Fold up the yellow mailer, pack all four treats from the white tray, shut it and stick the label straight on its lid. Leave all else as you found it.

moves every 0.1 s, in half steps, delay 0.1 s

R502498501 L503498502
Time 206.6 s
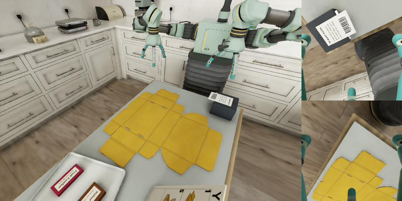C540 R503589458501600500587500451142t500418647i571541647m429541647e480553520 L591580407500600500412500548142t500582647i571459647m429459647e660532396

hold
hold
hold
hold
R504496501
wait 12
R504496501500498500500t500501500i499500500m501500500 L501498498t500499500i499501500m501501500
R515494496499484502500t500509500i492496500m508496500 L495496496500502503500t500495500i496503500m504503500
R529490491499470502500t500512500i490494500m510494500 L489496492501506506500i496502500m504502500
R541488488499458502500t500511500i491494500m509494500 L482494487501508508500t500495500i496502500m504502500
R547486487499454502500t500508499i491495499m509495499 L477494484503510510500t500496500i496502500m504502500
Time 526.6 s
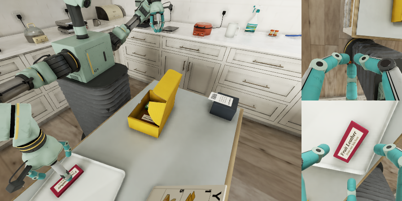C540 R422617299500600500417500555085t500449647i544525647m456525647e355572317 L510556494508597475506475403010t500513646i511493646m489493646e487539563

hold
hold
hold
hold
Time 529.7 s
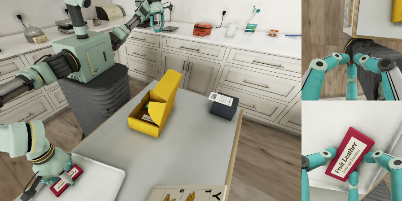C540 R422631299500600500416500554048t500462646i523518645m477518645e354575317 L510556494508597475506475403010t500513646i511493646m489493646e487539563

Rt500506499i503497501m497498501
Rt500506499i504498501m496498501
R499498502t500505499i505498501m495498501
R499484502t500504499i505499500m495499500
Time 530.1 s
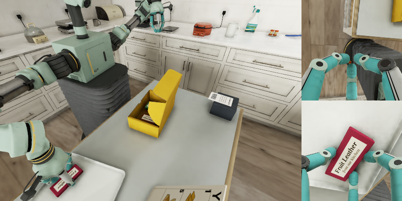C540 R422631299500600500416500554051t500461647i524518645m475519646e354575317 L510556494508597475506475403010t500513646i511493646m489493646e487539563

R499458502i504499500
R506428509500504497500t500503499m497499500
R518410523500512497500t500505499i496496499m503496499
R534412545500522497500t500509499i491494498m508494498
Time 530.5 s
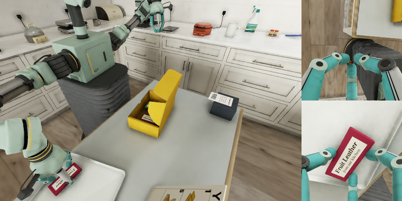C540 R422626300500600500416500555056t500461647i528519646m471520646e354574317 L510556494508597475506475403010t500513646i511493646m489493646e487539563

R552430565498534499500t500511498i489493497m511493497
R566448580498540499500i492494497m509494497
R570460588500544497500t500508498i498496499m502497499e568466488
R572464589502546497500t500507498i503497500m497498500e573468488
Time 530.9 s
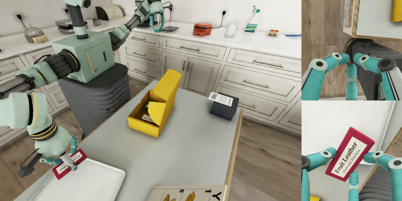C540 R429614308501600499426502567048t500462647i522519645m478518645e360571315 L510556494508597475506475403010t500513646i511493646m489493646e487539563

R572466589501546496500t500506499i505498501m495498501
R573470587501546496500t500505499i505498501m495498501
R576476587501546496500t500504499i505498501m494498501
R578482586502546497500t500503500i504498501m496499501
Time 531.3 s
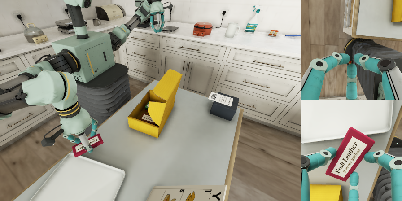C540 R442608323503600498446503584052t500462647i525519645m475520645e373566314 L510556494508597475506475403010t500513646i511493646m489493646e487539563

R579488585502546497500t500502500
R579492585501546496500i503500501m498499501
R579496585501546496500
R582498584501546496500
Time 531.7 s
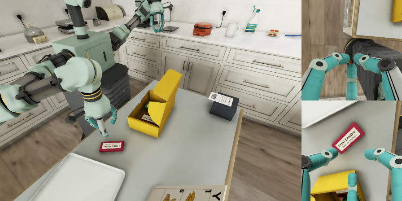C540 R456606337504600498471503596053t500464647i529517646m471518646e389563313 L510556494508597475506475403010t500513646i511493646m489493646e487539563

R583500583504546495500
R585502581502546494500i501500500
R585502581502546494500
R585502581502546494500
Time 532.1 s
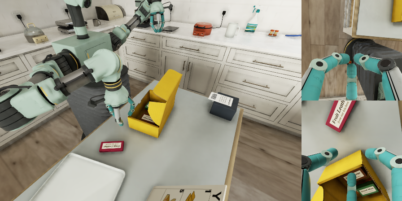C540 R470606351506600497497503600055t500464647i530518647m469518647e408563317 L510556494508597475506475403010t500513646i511493646m489493646e487539563

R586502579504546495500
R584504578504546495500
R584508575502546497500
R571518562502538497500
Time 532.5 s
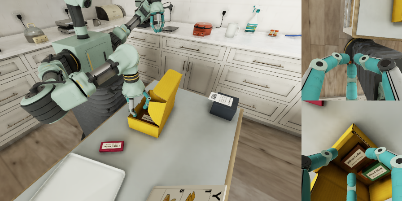C540 R485607364507600497524502597055t500464647i531518647m469518647e427565324 L510556494508597475506475403010t500513646i511493646m489493646e487539563

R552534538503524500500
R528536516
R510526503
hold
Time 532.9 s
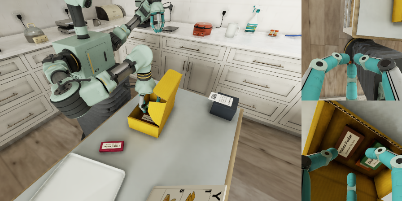C540 R495612373507600497540500592055t500464647i531518647m469518647e438568331 L511556494508597475506475403010t500513646i511493646m489493646e487539563

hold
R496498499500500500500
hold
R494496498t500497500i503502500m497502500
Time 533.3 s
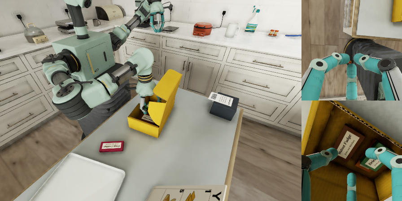C540 R496613373507600497540500592055t500464647i531518647m469518647e438569331 L510556494508597475506475403010t500513646i511493646m489493646e487539563

R484480491498498499500t500488500i510506500m489506500
R465462480498492499500t500486500i513507500m487507500
R438460455500484500500m490506500
R413470432500476503500
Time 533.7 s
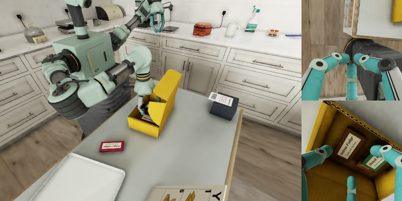C540 R493610371507600496538501592078t500452647i541523647m460523647e437568330 L511556494508597475506475403010t500513646i511493646m489493646e487539563

R396484415501470506500
R392488410501468506500
R405492419501470506500
R420494433501474506500
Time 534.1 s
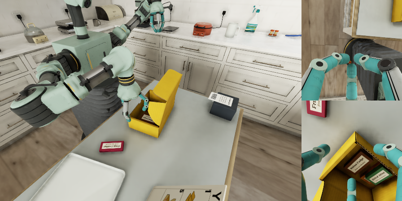C540 R476607357506600498522501597085t500450647i544525647m457525647e420565321 L510556494508597475506475403010t500513646i511493646m489493646e487539563

R435500443501478506500
R439506444501480506500
R439526434501476506500
R436544424501474506500
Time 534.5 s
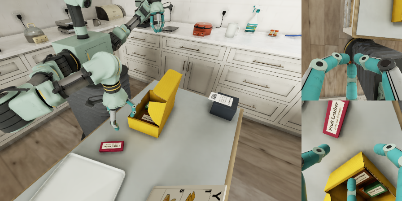C540 R465608347503600499509501600085t500450647i544525647m457525647e405564316 L510556494508597475506475403010t500513646i511493646m489493646e487539563

R444554427501474506500
R456548441499478504500
R474530464
hold
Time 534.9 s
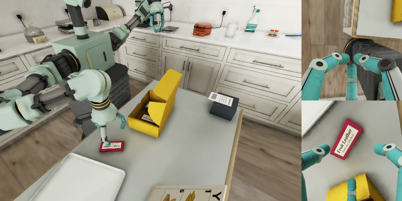C540 R456616336500600500494500600085t500450647i544525647m457525647e392568313 L510556494508597475506475403010t500513646i511493646m489493646e487539563

R495502496
R499498502500500500500
hold
hold
R500520500
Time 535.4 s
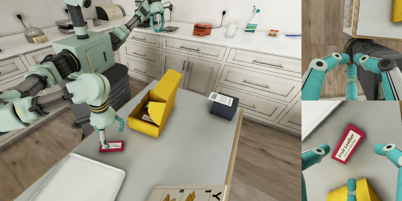C540 R456617334500600500493500600085t500450647i544525647m457525647e390569313 L510556494508597475506475403010t500513646i511493646m489493646e487539563

R500542500500502500500
R500560500
R498562499
R498556499
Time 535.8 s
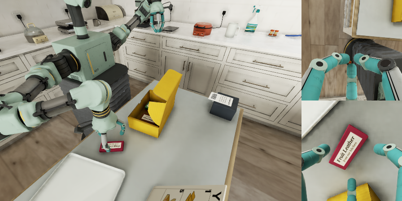C540 R456624334500600500494500600085t500450647i544525647m457525647e390572313 L510556494508597475506475403010t500513646i511493646m489493646e487539563

R497548500
R499530502
hold
hold
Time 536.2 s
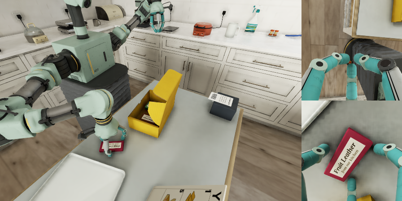C540 R456632334500600500494500600085t500450647i544525647m457525647e389576313 L510556494508597475506475403010t500513646i511493646m489493646e487539563

Rt500504500i496498500m503498500
Rt500512500i490494500m510494500
Rt500512500i490494500
Rt500511500i489494500m510494500
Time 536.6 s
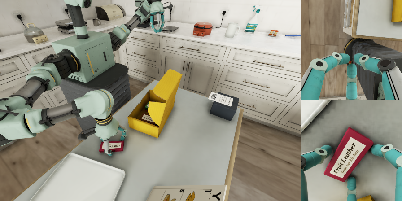C540 R456632334500600500494500600072t500457647i538522647m461522647e389576313 L510556494508597475506475403010t500513646i511493646m489493646e487539563

Rt500504499i495498499m504498499
Rt500509497i490494497m510494497
Rt500515495i485490494m516490494
Rt500516495i484488494m517488494
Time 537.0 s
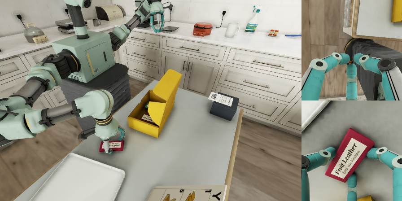C540 R456632334500600500494500600057t500462646i530519646m469519646e389576313 L510556494508597475506475403010t500513646i511493646m489493646e487539563

Rt500519495i486487495m513488496
Rt500518495i493488497m506488497
Rt500516496i500489499m499489499
Rt500514497i506490501m494491501
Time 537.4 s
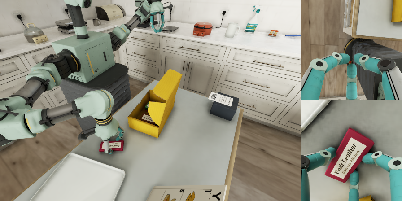C540 R456632334500600500494500600045t500462646i521517644m479518644e389576313 L510556494508597475506475403010t500513646i511493646m489493646e487539563

Rt500511497i507493501m492493501
Rt500510498i507495501m492495501
Rt500509498i506496500m494496500
Rt500510498i504495500m497495500
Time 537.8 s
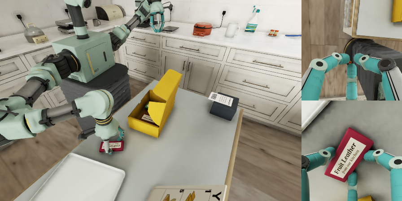C540 R456632334500600500494500600052t500461647i526517645m473518645e389576313 L510556494508597475506475403010t500513646i511493646m489493646e487539563

Rt500512497i503493499m498493499
R497498500t500517495i499490498m502490498
Ri498489498
Rt500515496m502489498
R497498500i499489498
Rm501489498
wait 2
R497472500
R499442502
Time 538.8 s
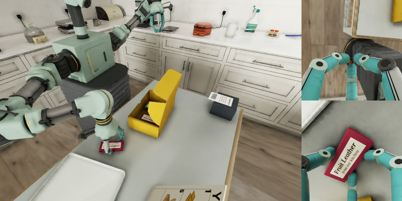C540 R456632334500600500494500600052t500461647i526517645m473517645e389576313 L510556494508597475506475403010t500513646i511493646m489493646e487539563

R504410508500504497500
R510396520500508497500
R524394542500514497500
R538402560498520496500
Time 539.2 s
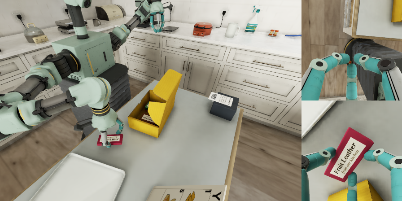C540 R457619336501600500497500600052t500461647i526517645m473517645e390571313 L510556494508597475506475403010t500513646i511493646m489493646e487539563

R550426574498524496500
R558450574498526496500
R555474564500522497500
R550488554501520496500t500517496e569488520
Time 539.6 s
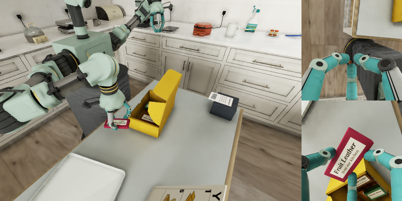C540 R466607347503600498510502599052t500461647i526517645m473517645e402565315 L510556494508597475506475403010t500513646i511493646m489493646e487539563

R555498554501520496500e574498524
R566502562499522494500e587502531
R582504574499526494500e606510542
R592506581500528493500e610510550
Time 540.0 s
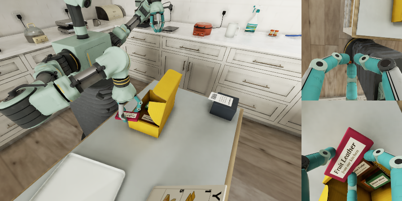C540 R476607357505600497522502598052t500461647i526516645m473517645e415564319 L510556494508597475506475403010t500513646i511493646m489493646e487539563

R595508584500528493500
R589512579500526493500
R566526555501520496500
R539538528501512498500t500516496i500490499m501490499
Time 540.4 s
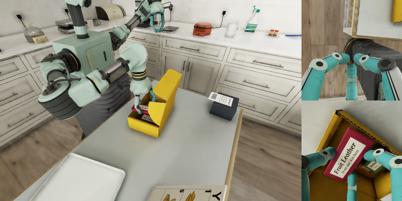C540 R492609370507600496537501593052t500461647i526516645m473517645e433565328 L511556494508597475506475403010t500513646i511493646m489493646e487538563

R515534506502504501500
hold
hold
R497498500
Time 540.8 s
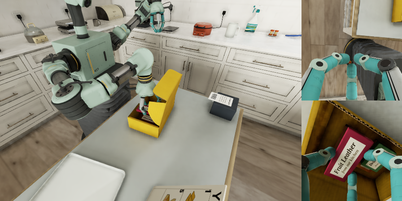C540 R496614372507600497541500591052t500461647i526516646m473517646e438569331 L510556494508597475506475403010t500513646i511493646m489493646e487538563

Rt500515496i501492499m500491499
Rm499492499
R501508498t500514496
R504530495500500503500
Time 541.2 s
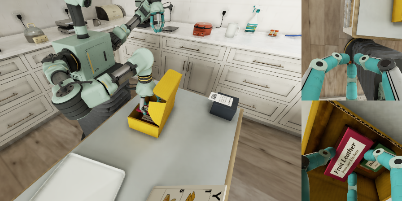C540 R496614372507600497540500591052t500461647i527517646m473517646e438569331 L511556494508597475506475403010t500513646i511493646m489493646e487538563

R506548495502500504500
R507556493502500504500
R508552496502500504500t500515496i500491499m500491498
R506542495
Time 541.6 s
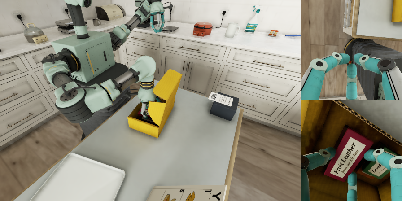C540 R497622372505600498540500591052t500461647i527516646m473517646e439573331 L511556494508597475506475403010t500513646i511493646m489493646e487538563

R504528498t500508498i500496499m501496499
R501514498t500499500i500500499m500500501
Rt500499500i501501500m498501501
Rt500498500i503501500m497501500
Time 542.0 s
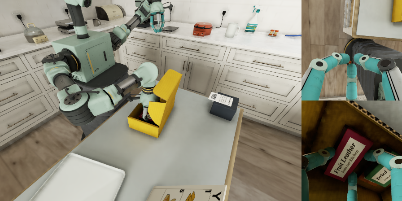C540 R498627371503600498540501591054t500459647i526517645m473518646e439577332 L511556494508597475506475403010t500513646i511493646m489493646e487538563

Rt500497500i504502501m496502500
R497498498502500501500t500493500i511505501m490505500
Rt500494500i514506501
Rt500499499i515507501m493503500
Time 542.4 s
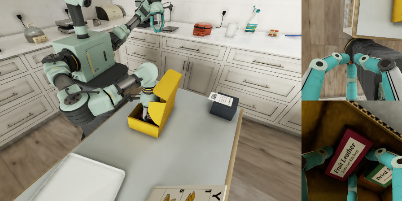C540 R498627371503600498540500592066t500454647i532520646m467521646e439577332 L511556494508597475506475403010t500513646i511493646m489493646e487538563

Rt500502500i506502501
Ri500500501
R494486501498500499500i498499500
R490466503498500496500i498499500m499500501
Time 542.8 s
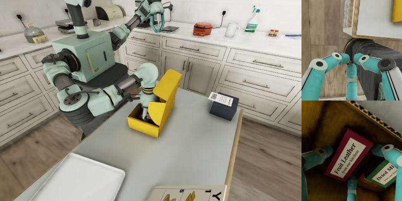C540 R498627371503600499540500591075t500455647i540523647m462523646e439577332 L511556494508597475506475403010t500513646i511493646m489493646e487538563

R486440505497500493500
R484420505497500493500
R483416507497500493500
R484426505
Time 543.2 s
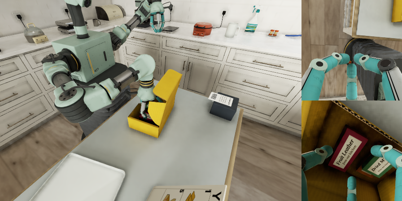C540 R496617372506600497540500591075t500455647i539523647m461523647e438572331 L510556494508597475506475403010t500513646i511493646m489493646e487538563

R488448503498500496500
R492470501
hold
hold
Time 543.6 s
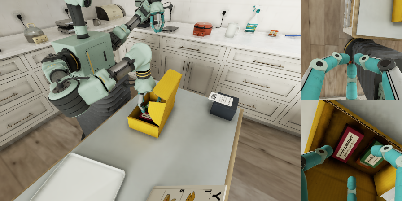C540 R495609373508600496540501591075t500455647i539523647m461523647e437566331 L510556494508597475506475403010t500513646i511493646m489493646e487538563

hold
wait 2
R495498496503500500500t500509500i493496500m507495500 L503500482497488510500t500509500i508496500m493496500
R494496495504500498500t500512500i490494500m510494500 L509504467494478518500t500517500i515492500m485492500
R490496493506500499500t500512500i489494500m511494500 L515508452491468526500t500521500i519490500m482490500
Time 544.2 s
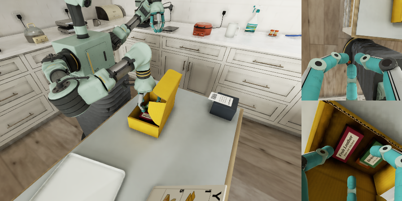C540 R494609373508600496540500591067t500459647i536521647m464521647e437566331 L511556493506597475510474404018t500518646i514492646m486492646e487538563

R489496492507500497500t500513500i489494500m511494500 L519508447490464527500
R485496489507500497500t500513500i489494500m511493500 L518508448491464530500t500507500
R485494489507500497500t500513500i489494500m511493500 L518508448491464530500i503498500
R484494488508500499500t500513500i489493500m512493500 L515506449491464530500
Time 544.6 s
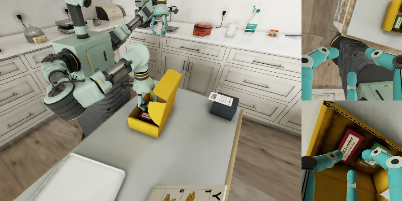C540 R493609371509600500540496591036t500476647i523514647m477513647e435567329 L514558484496595470533473410054t500535647i530483646m470483646e492538558

R484494488508500499500t500506500i490494500m508496500 L518508448489464529500
R484494488510500497500t500505499i495497499m506497499 L516508450489464529500
R483494490510500497500t500503499i497498498m504498498 L516510450490464527500
R483494490510500497500t500507497i493496496m508495496 L516508450492464529500
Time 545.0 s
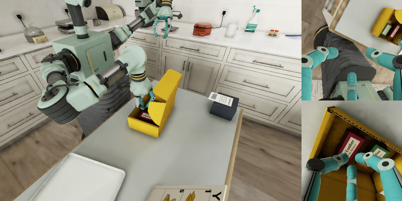C540 R491608370511599505540491591014t500485647i513508647m487508647e431568326 L517560476486592463556476420054t500535647i531483647m470483646e497540553

R483494490508500499500t500502499i497498499m503498498 L515508449492464529500
R484496488508500499500t500504498i493496497m507496497 L516508450491462530500
R484494488508498499500t500507497i490494495m510494495 L516510450489462529500
R484496488508498499500 L516510450489464529500
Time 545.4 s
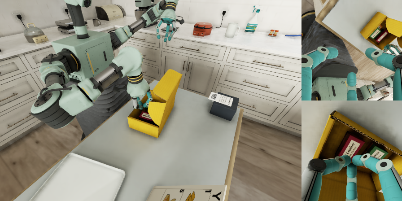C540 R488607368512599510540486591002t500490644i508504644m493504644e427570324 L520561467480587455575484436054t500535647i531483647m470483646e501542548

R484494488510500497500t500496502i504503503m495503503 L515510449489464529500
R483494490510500497500 L515508449489464529500
R483494490510500497500t500496502i504503503 L516508450489464529500
R484494488508500499500 L516508450489464529500
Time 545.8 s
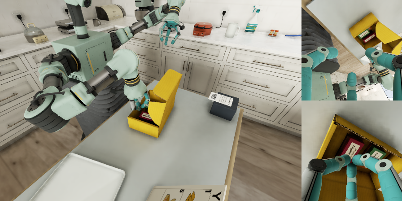C540 R486607366513598515540481590007t500488646i510506646m490505646e423572322 L523563458476580445588495454054t500535647i531483647m470483646e505546545

R485494489508500499500 L516510450491464530500
R485494489508500499500 L516510450492466531500
R484496491510498497500 L516510450495470534500
R483494490510498497500 L516510450497474538500
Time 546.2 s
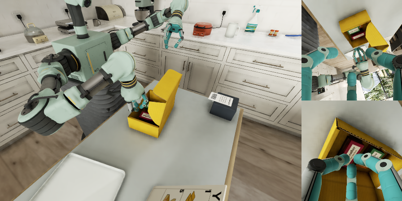C540 R484606365514597520539476589009t500487647i511506647m489506646e419574320 L526565449474573436596509472054t500535647i531482647m470483646e508550543

R483496490510500497500 L516508447501478540500
R484494488508500499500 L516510447501480543500e524510450
R485494489508500499500 L518508448501480543500
R487494488508500499500 L518510451501480543500
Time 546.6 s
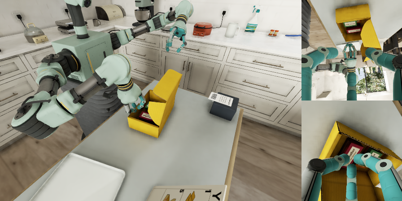C540 R481606363515596525538471588009t500487647i511506647m489506646e415575318 L529567440467566433593532485055t500535647i531482647m470483646e512552536

R487494488508500499500 L516508450501480543500
R488494486510500497500 L516510450501480543500
R491494486508500496500 L516510450501480543500
R491494486510500497500 L516510450503480544500
